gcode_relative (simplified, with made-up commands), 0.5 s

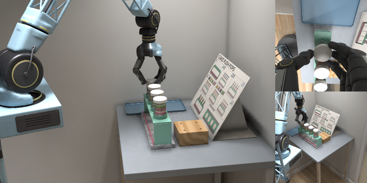R 647 253 204, 1 -1 -100, 96 -27 1, 49, tips 0 -32 175, 30 29 177, 0 40 178, -30 22 175. Base. Camera -34 -1367 761, 34 88 -33, 93 -37 -4

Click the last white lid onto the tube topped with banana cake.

G91 G1 X0.6 Y0.5 Z-2.5 A0.0 B0.0 C0.0 S33.9
M100 (thumb) 0.0 1.8 -0.5
M100 (middle) 0.0 3.3 1.9
